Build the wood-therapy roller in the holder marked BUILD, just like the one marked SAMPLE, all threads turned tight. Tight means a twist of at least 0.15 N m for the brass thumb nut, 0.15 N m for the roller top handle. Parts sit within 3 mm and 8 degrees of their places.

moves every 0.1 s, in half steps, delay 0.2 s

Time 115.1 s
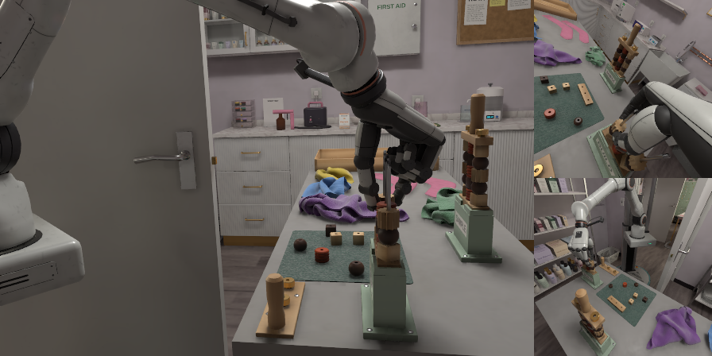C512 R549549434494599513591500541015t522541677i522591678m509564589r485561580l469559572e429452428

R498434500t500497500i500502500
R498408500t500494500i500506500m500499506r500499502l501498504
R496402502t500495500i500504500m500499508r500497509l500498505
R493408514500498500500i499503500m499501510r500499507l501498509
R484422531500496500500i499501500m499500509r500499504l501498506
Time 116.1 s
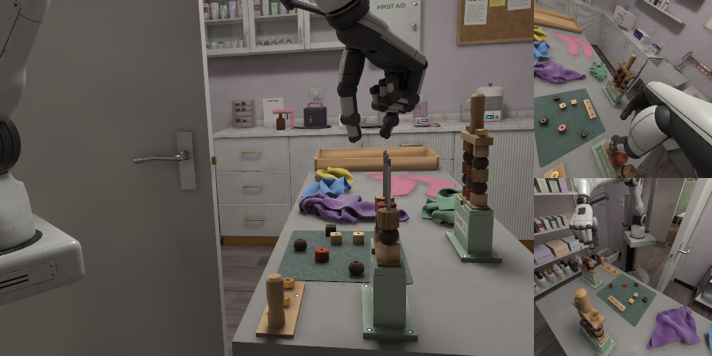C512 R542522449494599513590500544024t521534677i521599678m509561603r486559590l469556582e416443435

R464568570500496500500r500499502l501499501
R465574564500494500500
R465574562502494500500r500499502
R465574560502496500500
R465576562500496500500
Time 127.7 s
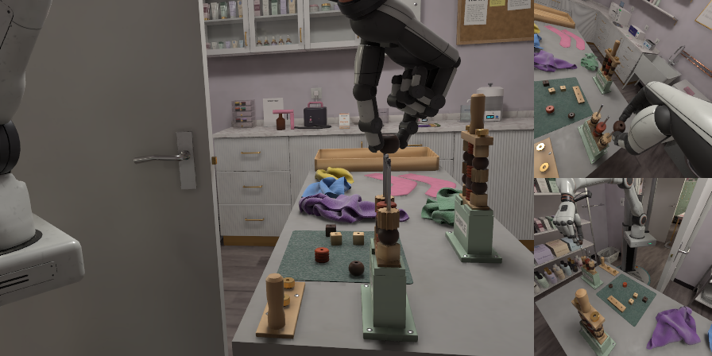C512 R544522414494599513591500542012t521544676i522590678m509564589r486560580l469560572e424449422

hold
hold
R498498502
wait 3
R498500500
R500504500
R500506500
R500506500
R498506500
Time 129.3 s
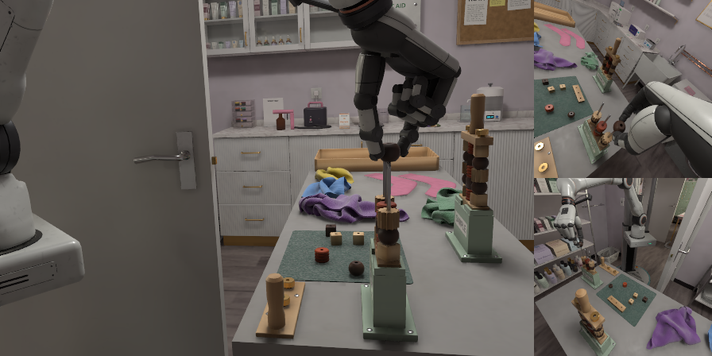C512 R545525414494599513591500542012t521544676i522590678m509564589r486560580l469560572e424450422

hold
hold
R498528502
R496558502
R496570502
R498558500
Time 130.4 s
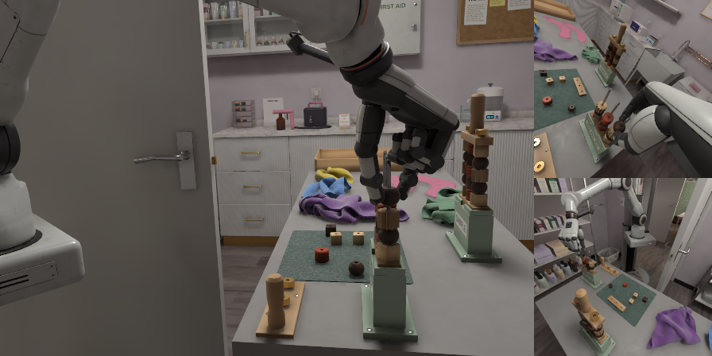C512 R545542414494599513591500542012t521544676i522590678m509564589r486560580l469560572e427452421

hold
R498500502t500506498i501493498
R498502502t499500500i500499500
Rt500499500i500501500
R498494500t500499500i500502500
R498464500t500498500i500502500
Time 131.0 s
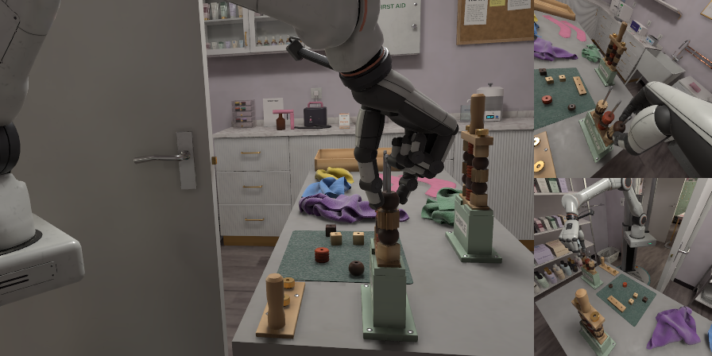C512 R545543414494599513591500542014t521542676i522590678m509564589r486560580l469560572e427452421

R498432500t500498500i500503500
R498406500498502498500t501497500m500498504r500499502l501498503
R496400506500504500500m500499508r500496505l500498504
R494418532500506500500t500498500m500499508r500498508l501497508
R493446562500510500500i500501500m500497507r500499506l500499505
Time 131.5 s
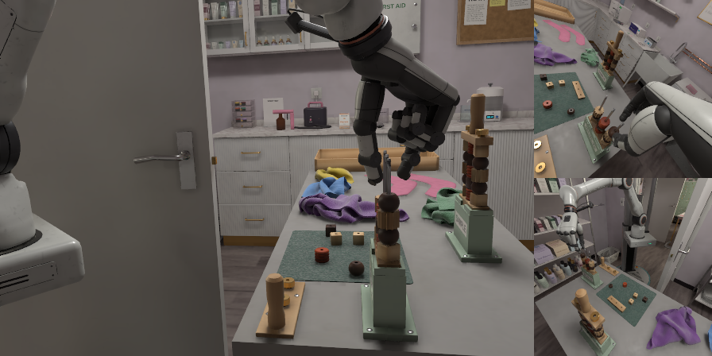C512 R545528414495599513591499541018t521539676i522594678m509563591r486559581l469559574e423449422

R491472591500512502500m499499508r500500504l500500504
R490492605498514500500i499500500m499500507r500500503l500500502
R488508607498514500500r500500503l501500502
R488516605500512500500m500501503r500500503l501500502
R488530603500512500500r500500503l501500502
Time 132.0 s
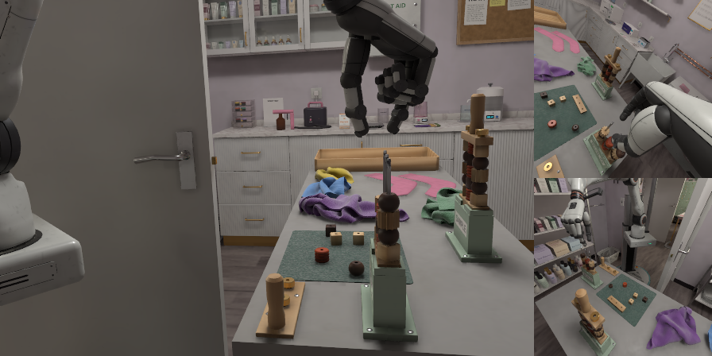C512 R543519438496599513596500530020t521538676i521596678m509561604r486557590l469557581e415442433

R487542599500512498500r500500503
R489552593500514498500l500499501
R489560587500514498500l500499501
R489564585502512500500
R489564585502512500500
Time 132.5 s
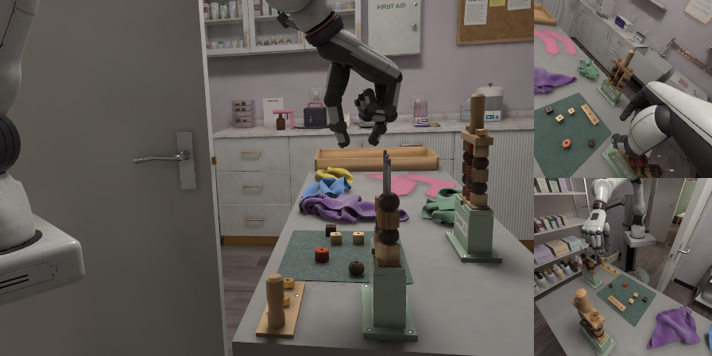C512 R542529462497599513598500518020t521538676i521596678m509562605r486557594l469556584e412440441

R491564585500514498500
R491564585500514498500
R489566585500512498500
R489564585500512498500
R489564585500514498500
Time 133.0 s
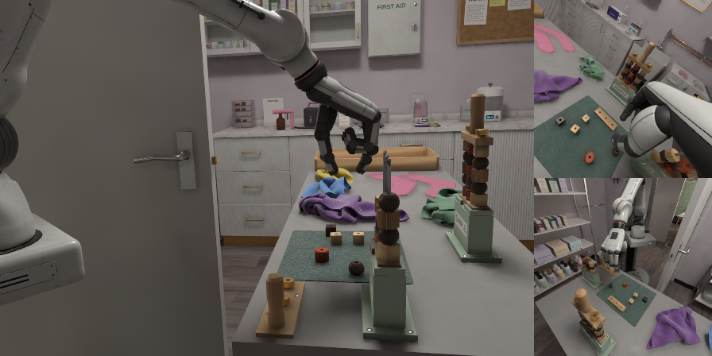C512 R540548485499599514600500506020t521538676i521596678m509562605r486557594l469556584e417443450

R491564585500514498500
R491564583502514500500
R491564583502514500500
R490562581500514498500
R492558573500512498500
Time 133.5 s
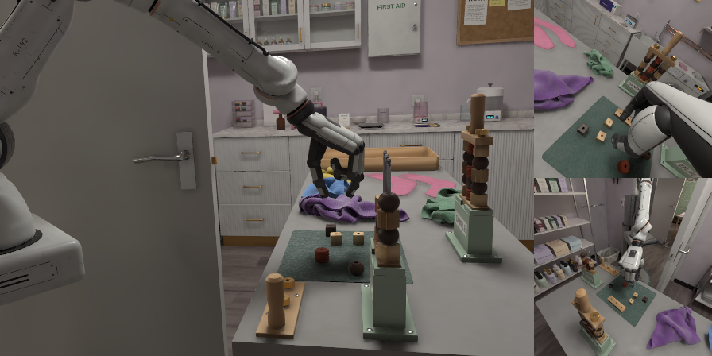C512 R539566509500599514600501494020t521538676i521596678m509562605r486557594l469556584e424451463

R493552556502510498500
R496546534502508498500
R497532514
R498518502500502500500
R498508498
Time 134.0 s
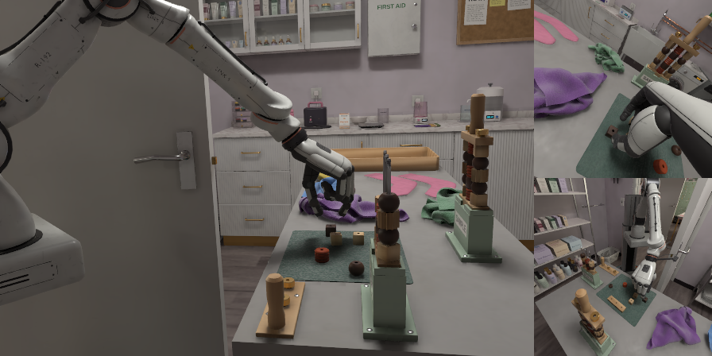C512 R537581524502599513599500484020t521538676i521596678m509562605r486557594l469556584e430460473

R498506500
R500504498
hold
Ri501500500m499500500
hold
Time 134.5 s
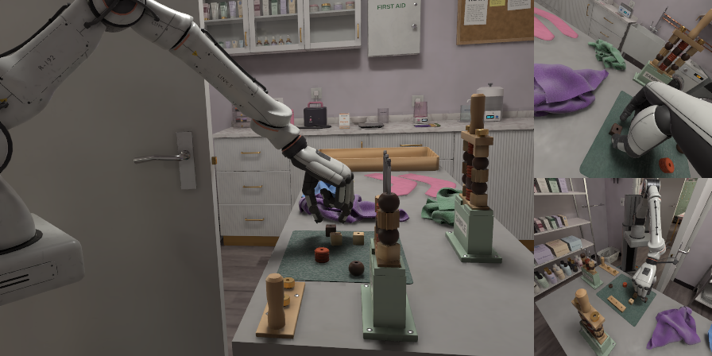C512 R538584525502599513599500484020t521538676i521596678m509562605r486557594l469556584e430461474

R498498500
hold
R498500500
R498512498
R498524498
R498530498
R498526498
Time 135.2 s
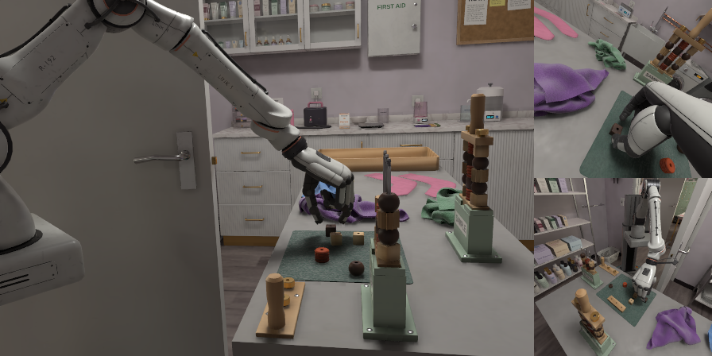C512 R537586525502599513599500484020t521538676i523596678m508561605r486557594l469556584e431462474

R498514498
R500502498
hold
hold
hold
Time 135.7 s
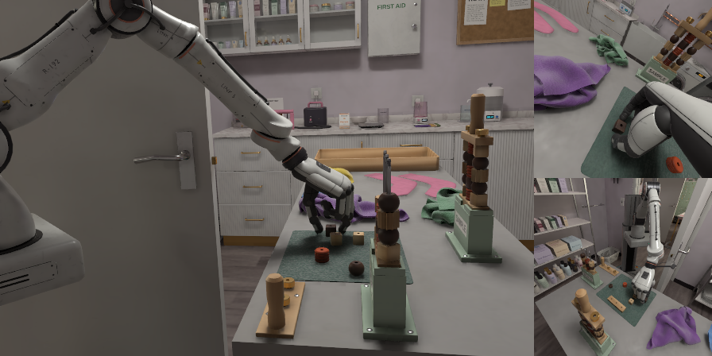C512 R538591524502599513599500484020t521538676i523596678m508561605r486557594l469556584e433464475

hold
hold
hold
R500498498
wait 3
Rt500504500i500495500
Rt500510500i500489500
Rt500502500i500498499r500500499l501500500
R498498498t501507499i501493498m500500497r500500497l501500498
Rt500501499i500496499m500501500r500500499l501500500
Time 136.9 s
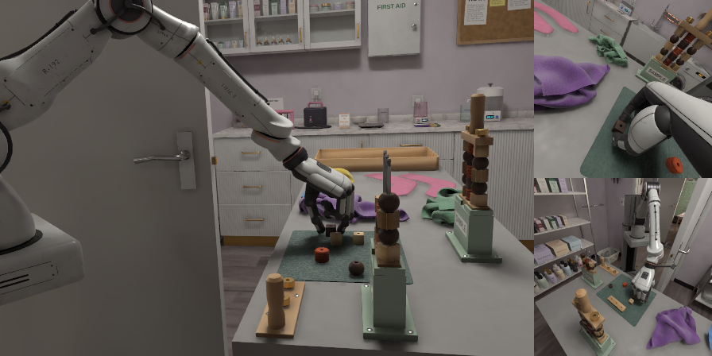C512 R538591524502599513599500484010t521544676i523589678m508561605r486557594l470556584e433464475

Rt501507498i501490498m500500497r500500498l500500498
Rt501512497i501486497m500500495r500500496l500500496
Rt501514497i501486496m501500495l501501496
R498480498m501500496r500500496l501501496
R500448498502498500500m501500496r500501496l501501497
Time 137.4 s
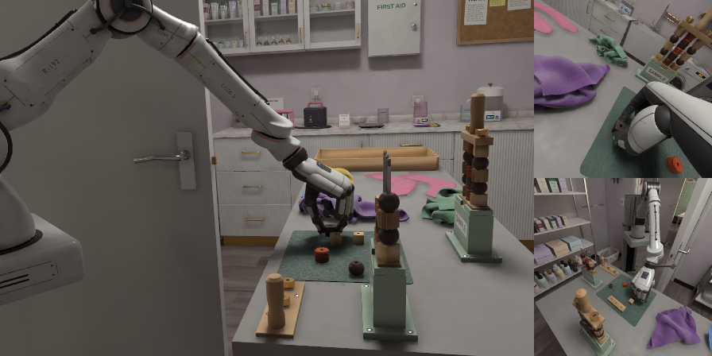C512 R538591524502599513599500484009t521544676i523586678m509562600r486557589l470556580e433464475

R503422480502494500500m500500496r500501496l500501497
R505416448500490500500m500500496r500501496l500501497
R506420424500486500500m500500496r499501496l500501497
R507420417500484500500m500500496r499501496l500501497
R509422417500486502500m500500496
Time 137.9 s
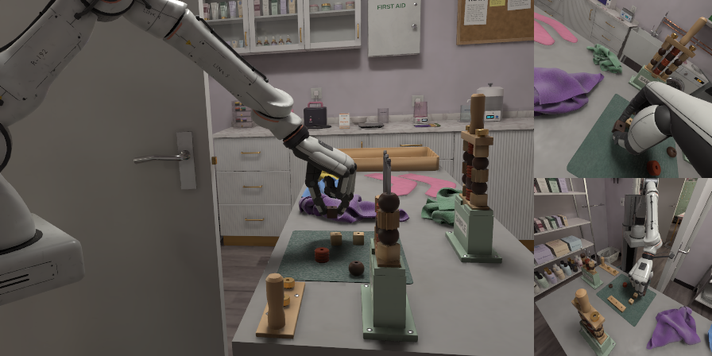C512 R538573515502599514600499491009t521544676i522586678m509562594r486558583l470558575e426453466

R509424417500486502500m500501497r500502498l500501498
R509422417500486502500
R507422417500486500500
R508422419500486500500t501514496m500501499r499502499
R508422419500486502500
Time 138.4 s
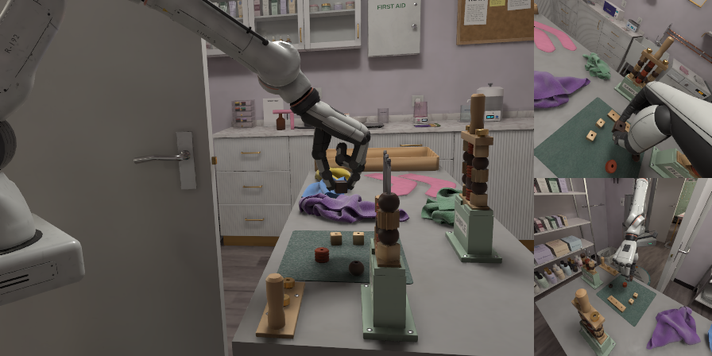C512 R541552493500599514600499504009t521544676i522586678m510563590r486560580l469559572e418444452

R508420419500484502500
R508422419498484502500
R508424419498486500500
R507424417500486500500
R507428413500486502500
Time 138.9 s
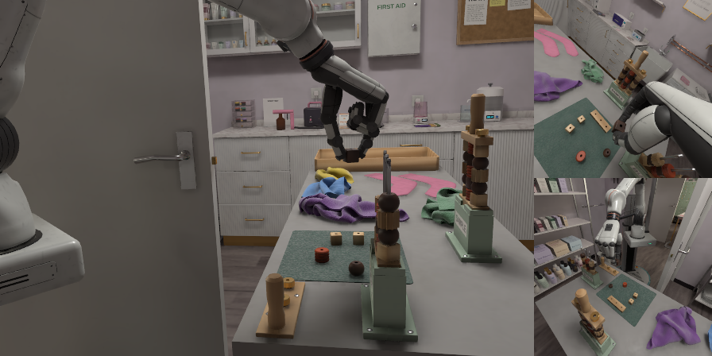C512 R543529468498599514598499519010t521544676i522586678m510564589r485561580l469559572e413441443

R509438409500486502500
R511454403500484502500
R510468395500484500500
R510484393500486500500
R508494393500488502500
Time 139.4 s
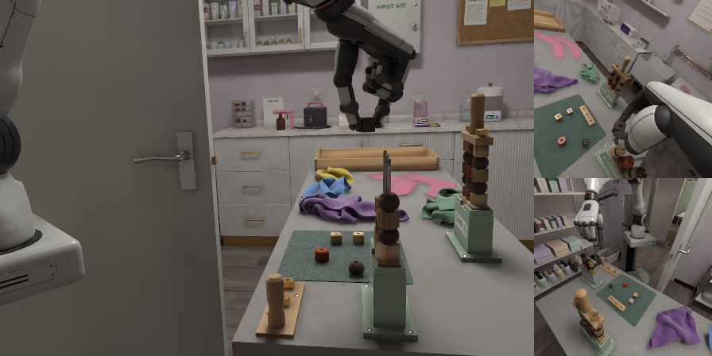C512 R545516445496599514595499532010t521544676i522586678m510564589r485561580l469559572e416442434

R507506411500488502500
R505520438500490500500
R502526466498494500500
R497522488
R496514500
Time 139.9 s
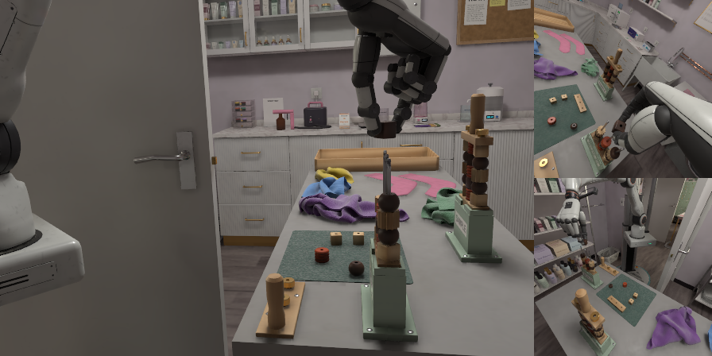C512 R547519424495599513591499541010t521544676i522586678m510564589r485561580l469559572e423448426

R496508502
R498504500
hold
hold
hold
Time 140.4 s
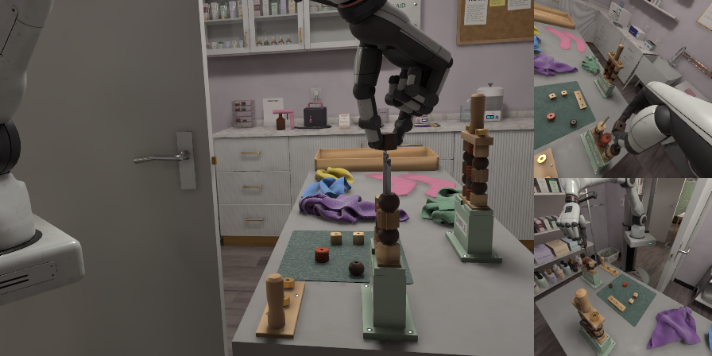C512 R546522424494599513591500541010t521544676i522586678m510564589r485561580l469559572e423448426

hold
hold
R496498502
R496496504
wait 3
R498500500t500513496i502486496
R500504500
R502506500
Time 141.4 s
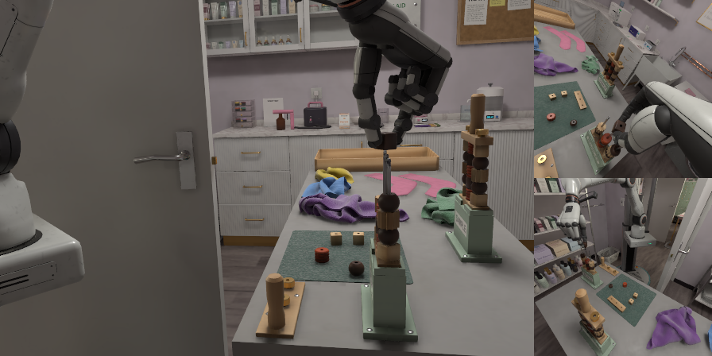C512 R546522424494599513591500541010t521544676i522586678m510564589r485561580l469559572e423448426

R500506500
R498506500
R498508500
R498508500
R496508500
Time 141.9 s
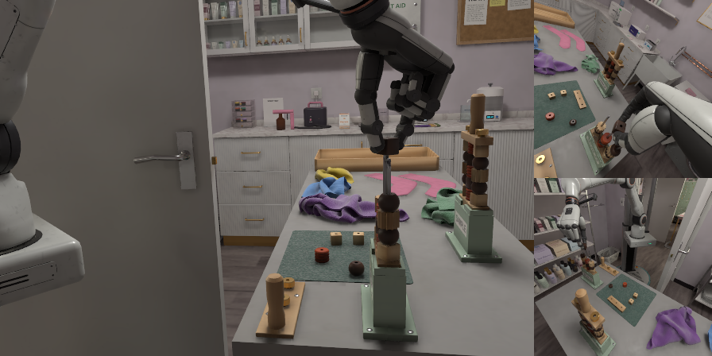C512 R547524424494599513591500541010t520544676i522586678m510564589r485561580l469559572e424449426

R496506500
hold
hold
hold
R496528500
R496556500
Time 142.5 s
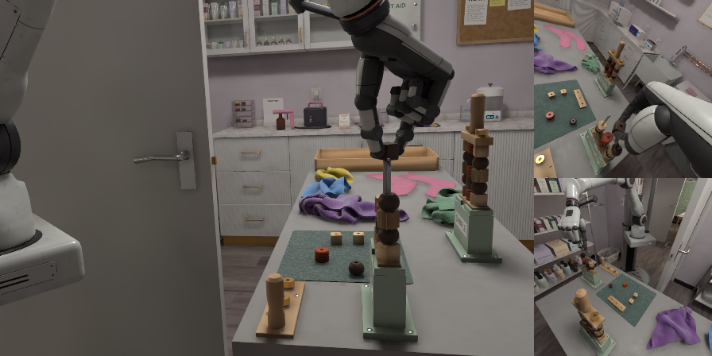C512 R547526424494599513591500541010t520544676i522586678m510564589r485561580l469559572e424449426

R498568502
R498558500
R496542500
R496524500
R496510500
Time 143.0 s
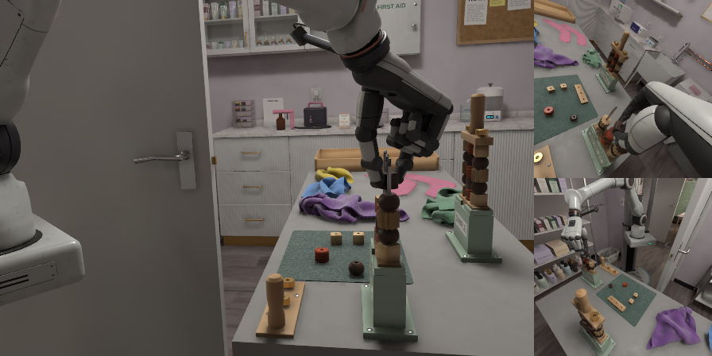C512 R547540424494599513591500541010t520544676i522586678m510564589r485561580l469559572e427451425

hold
hold
hold
R498500500t501507499i501493498
R498504500t501500500i500499500
Rt500499500i500501500
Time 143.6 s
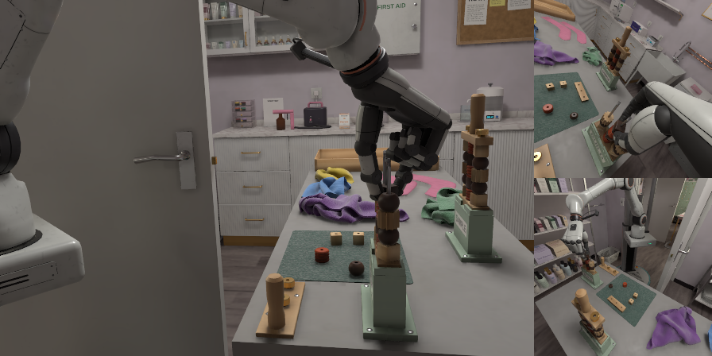C512 R547543424494599513591500541010t520543676i522586678m510564589r485561580l469559572e427451425

R496494500t500499500i500502500
R498462500t500499500i500502500
R498428500t500498500i500503500
R498402500500502500500t500492500i499510500m500498506r500497504l501498504
R500398506500508500500m500499506r501496505l500498504
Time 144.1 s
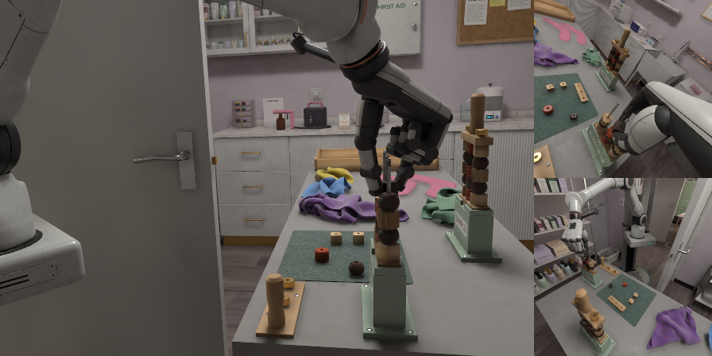C512 R547535424495599513591500541014t520541676i522589678m510564589r485561580l469559572e426450425

R510420536500518500500t501495500m499498511r500497510l501497508
R522452569500530500500m499500506r500499507l500499505
R531478590498534500500m499501506r500499505
R532492602498536500500m500500503r500500503l501500502
R524508605500536500500m500500503r500500503l501500502
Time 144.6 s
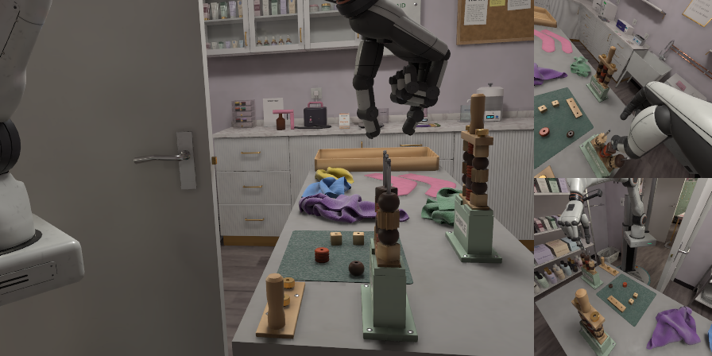C512 R553518439497599514598500519025t521534676i521599678m509562600r486557590l469556580e421446432

R510522604500536498500m500500503r500500503l501500502
R478542581498534498500m500500503r500500502l500500503
R449560559498532498500m500500503
R438572535500532498500
R441576521500532498500l501499501
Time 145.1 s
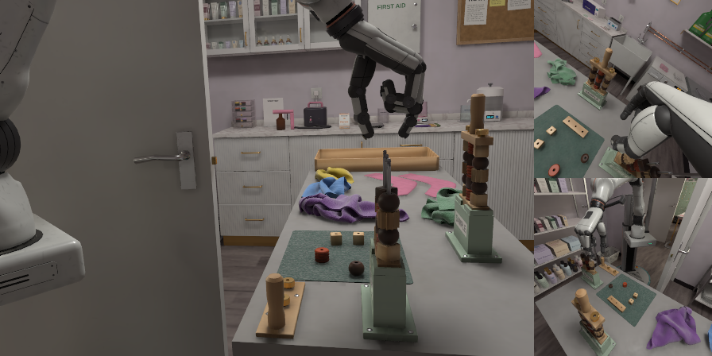C512 R551527460501599514599501488025t521534676i521599678m509561604r486557594l469556584e416442443

R455584513500532500500
R472592508498530500500
R484602505498532502500
R490604503500534500500
R494604500500534500500
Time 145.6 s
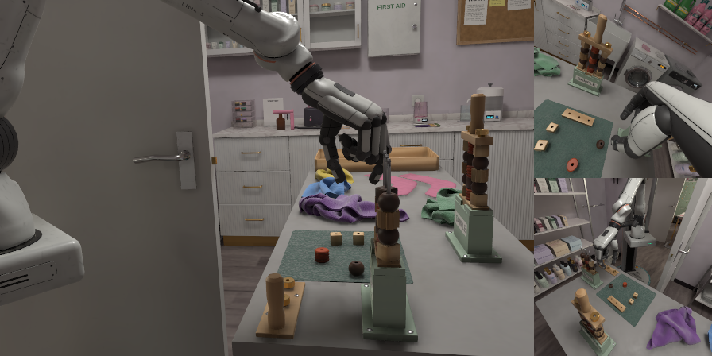C512 R542551463506599513591500459025t521534676i521599678m509561605r486557594l470555585e415442447

R496604500498534500500
R498596500498532500500
R498582500500524500500
R498562498500516500500
R498538498
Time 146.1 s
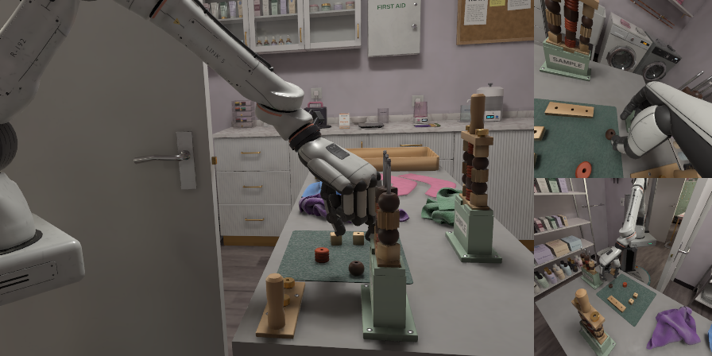C512 R541579464509599511575501434025t521534676i521599678m509562605r486557594l470555585e428451454

R498522500
R498510500
hold
hold
hold
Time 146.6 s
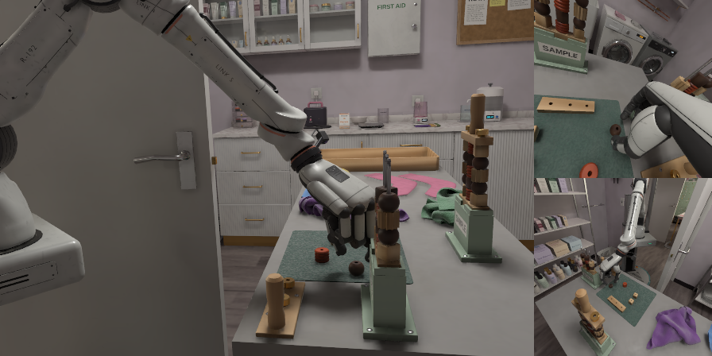C512 R541584464509599511574500433025t521534676i521599678m509562605r486557594l470555585e431454455

hold
R498498498
R500498496
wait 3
R498504500500508498500
R498510498500514498500
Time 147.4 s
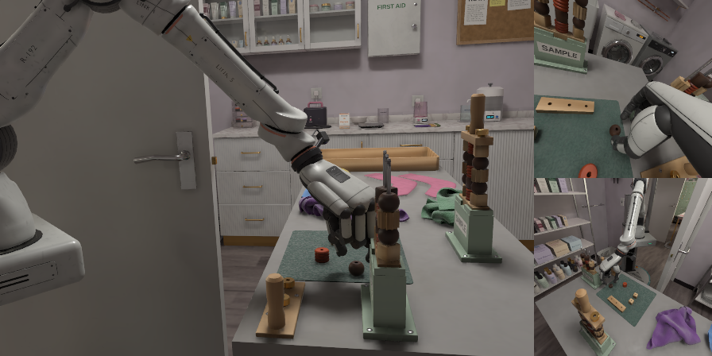C512 R542584463509599511574500433025t521534676i521599678m509562605r486557594l470555585e431454455

R498520498500510500500
R500524498
R498524498
R498518500
hold
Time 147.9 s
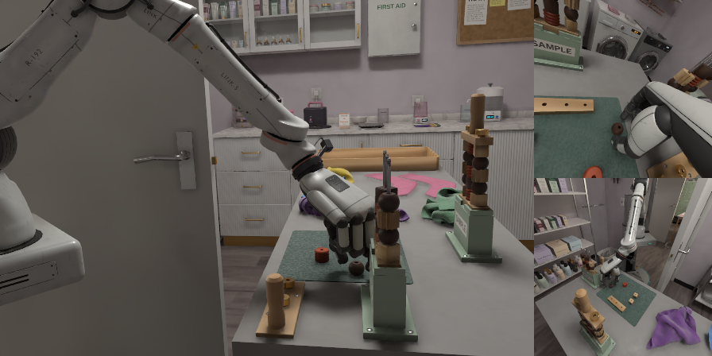C512 R542590463510599510570500428025t521534676i521599678m509562605r486557594l470555585e435458457

R498502500
hold
R498498498
Rt500502500i500497500
Rt500508500i500491500
Rt500504500i500495500
Rt500504499i500495499m500500499r500500499l500500499
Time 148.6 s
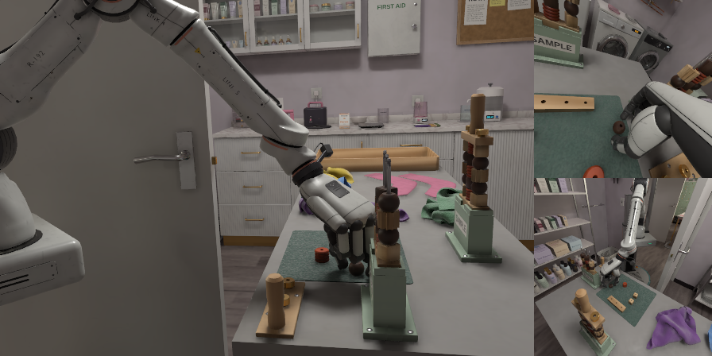C512 R542591463510599510570500428023t521535676i521598678m509562605r486557594l470555585e435458457

Rt500500501i500497500m500500501r500501500l500501500
Rt500503500i500495500l500501500
Rr500500501l500500501
Rt500505500i500499500
Rt501505499i501495499m500500499r500500499l500500499
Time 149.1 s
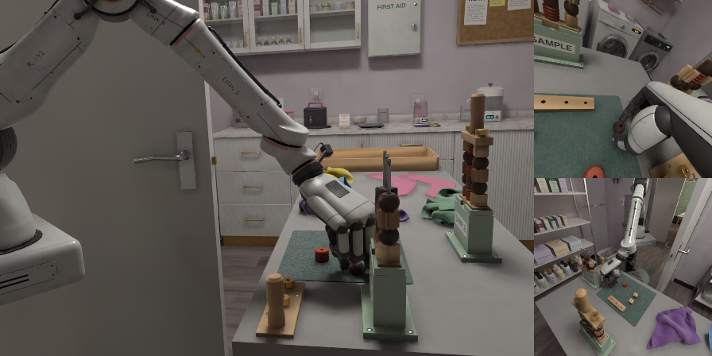C512 R542591463510599510570500428014t521541677i522590678m509561606r486557594l470556585e435458457

Rt501510497i502489497m500500496r500500496l501500496
R498492500t501514496i502484495m500499495
R498464500t501514496m500500495r500500496l501501496
R498432500500498500500t501515496m500500495r500500496l501501496
R500410498500484500500m500500495r500500496
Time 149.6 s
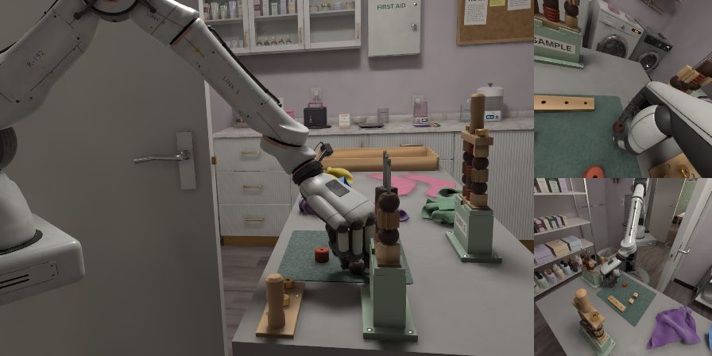C512 R542588463510599510570500428011t521542676i522588678m509561601r486557590l470556581e434457457

R500402498500470500500m500500496r500501496l500501497
R500400498500464500500m500500496r500501496l500501497
R500400498500462500500m500500496r500501496l500501497
R500402498500464500500m500500496r499501496l500501497
R500406498502466502500m500501496l500501497
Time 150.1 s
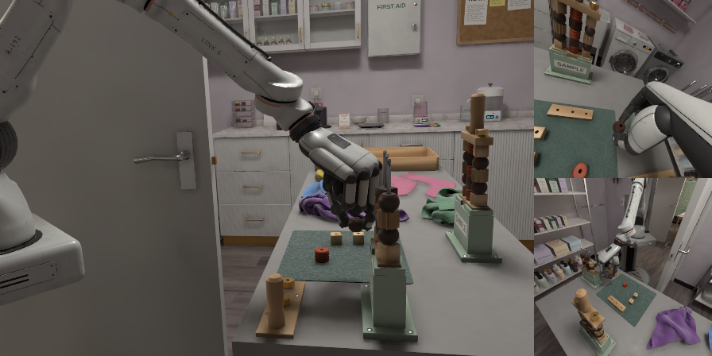C512 R542563463508599511586499449012t521542676i522588678m510562594r486558584l470558576e420445450

R500410498502466502500r499502498
R502412500502468500500
R500412500502468500500m500501498r500502498
R500408498502466500500
R502408492502466500500
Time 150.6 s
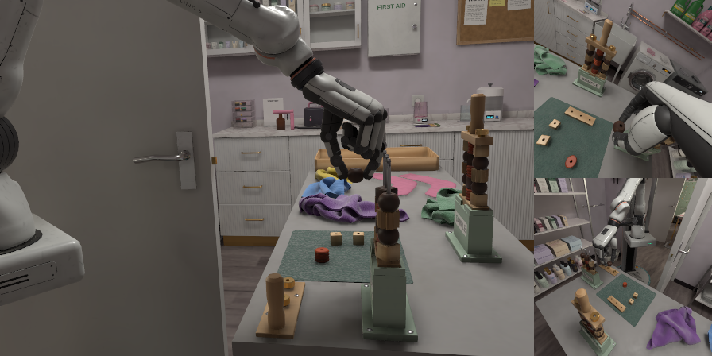C512 R542538463504599513597499478012t521542676i522588678m510563590r486560580l469559573e410440445

R505412480502466502500
R510422461502464502500
R516442435502462502500
R519468415502464502500
R523488407502464502500
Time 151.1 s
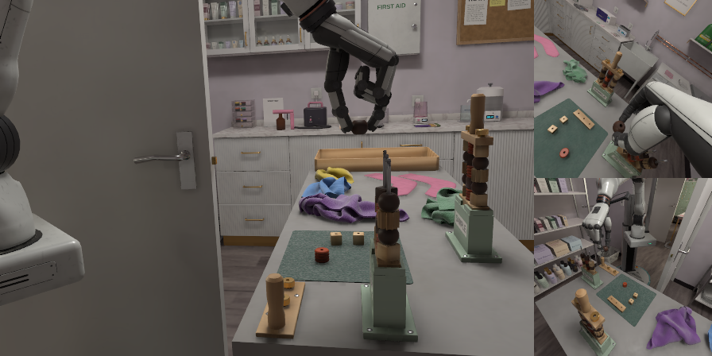C512 R544517454499599513599500512012t521542676i522588678m510564589r486560580l469559572e410439439

R521500413502466500500
R514516433502470500500
R508526458502476500500
R501526482
R498516496500496500500
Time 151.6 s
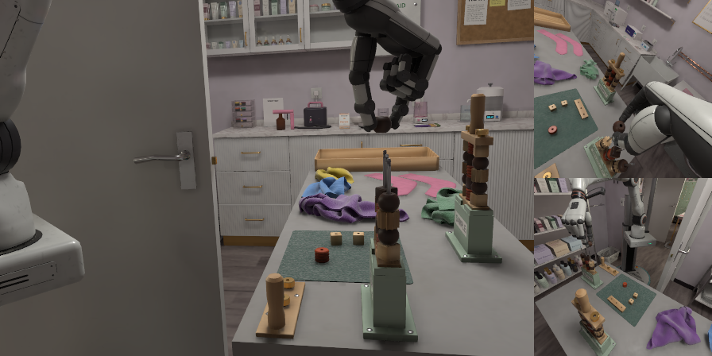C512 R548518435495599513591500541012t521542676i522588678m510564589r486560580l469559572e423447430

R496508502
R498506502
R498504500
hold
hold
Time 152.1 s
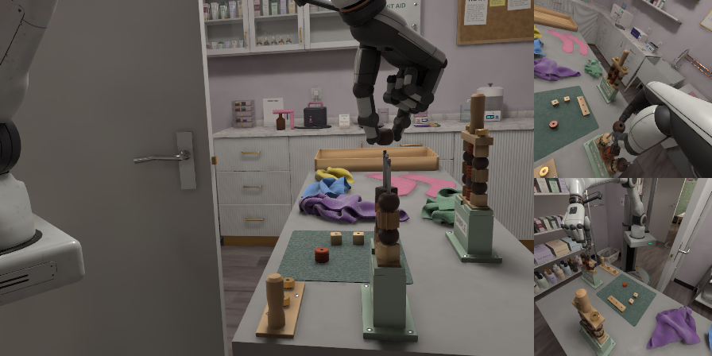C512 R548522434494599513591500542012t521542676i522588678m510564589r486560580l469559572e424448429

hold
hold
R496498502
hold
R496496502
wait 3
R498500500
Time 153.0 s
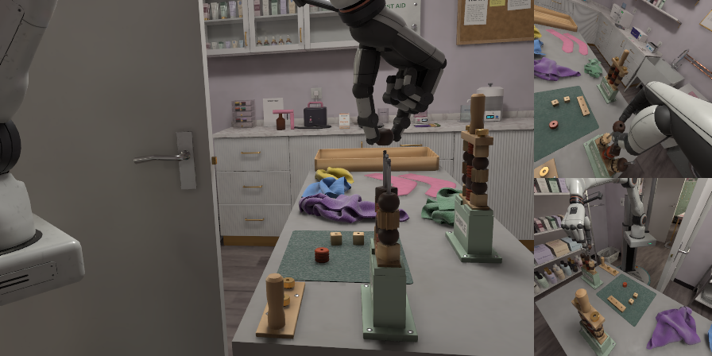C512 R548522434494599513591500542012t521542676i522588678m510564589r486560580l469559572e424448429

R500504500
R500506500
R500506500
R500506500
R498506500
R496508500
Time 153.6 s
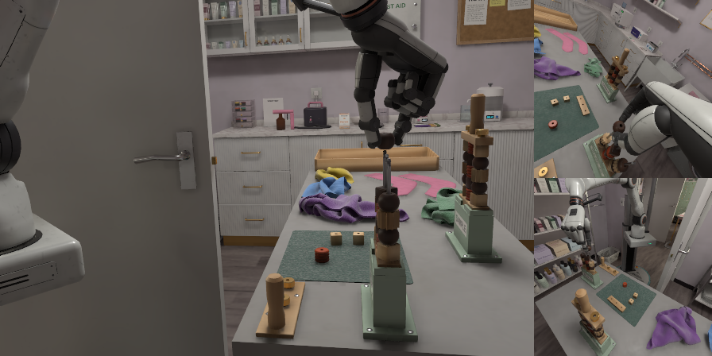C512 R549524434494599513591500542012t521542676i522588678m510564589r486560580l469559572e425448429

R496508500
R498506500
hold
hold
R496528500
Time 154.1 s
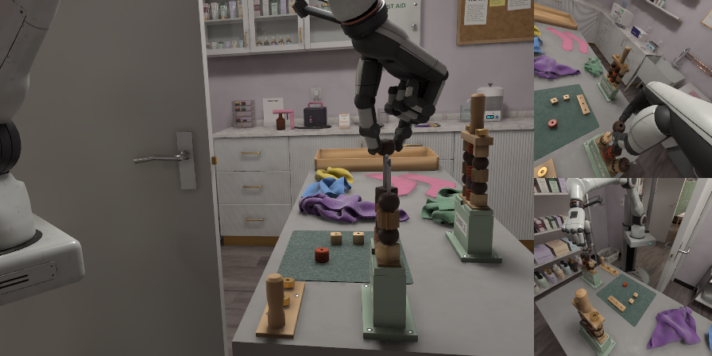C512 R549526434494599513591500542012t521542676i522588678m510564589r486560580l469559572e425448429

R496558500
R498568502
R498556500
R496540500
R496526500
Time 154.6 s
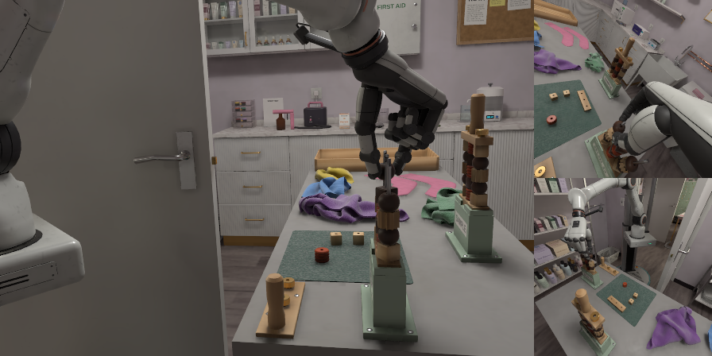C512 R549539434494599513591500542012t521542676i522588678m510564589r486560580l469559572e427450428

R496512500
hold
hold
hold
hold
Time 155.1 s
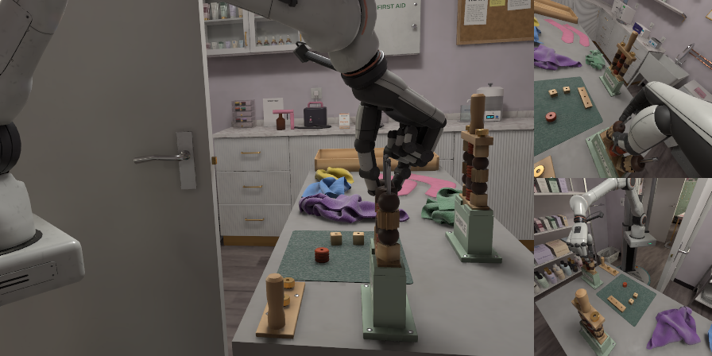C512 R549543434494599513591500542012t521542676i522588678m510564589r486560580l469559572e428451428

R498500502t501508498i501493498
R498502502t500499500i500499500
R498502500i500501500
R498494500t500499500i500502500
R498464500t500499500i500502500
R498430500t500497500i500502500
R498404500500498500500i500504500m500498504r500499502l500499502
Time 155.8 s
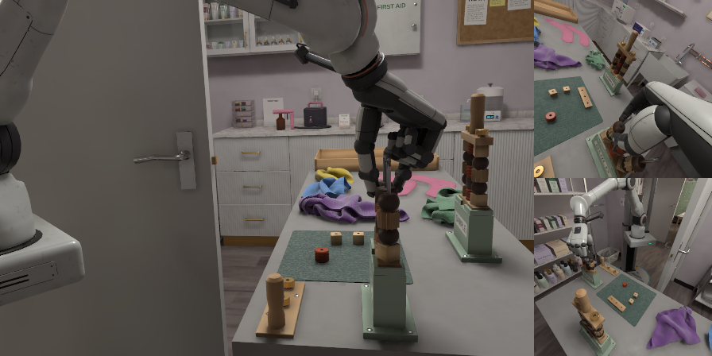C512 R549542434494599513591500542015t521540676i522591678m510564589r486560580l469559572e427450428

R496400508500492500500m500499506r500499505l500499505
R490432545500482500500i500503500m499499511r500496507l501496506
R485474587500472502500r500498508l501498507
R484506607500466502500m499500504r500500506l500500505
R484522607500466502500m500500503r500501505l501500505
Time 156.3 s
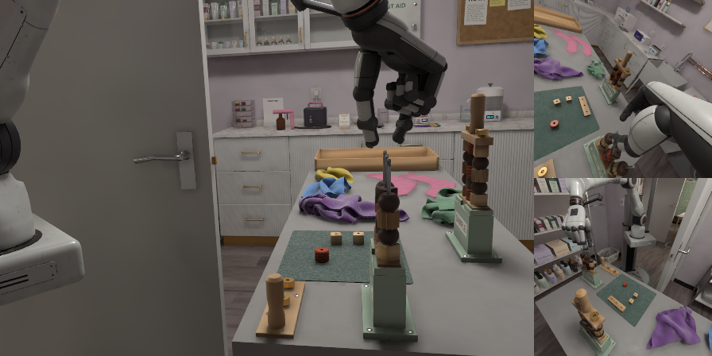C512 R548522441494599512586499551020t521538676i522595678m509562597r486557586l469556578e425449431

R483544595500468500500m500500503r500500503
R483562587502468500500r500500503l501500502
R484574579502468500500m500500503r500499502l500500501
R486576573502466500500m500500503
R486580573502466500500
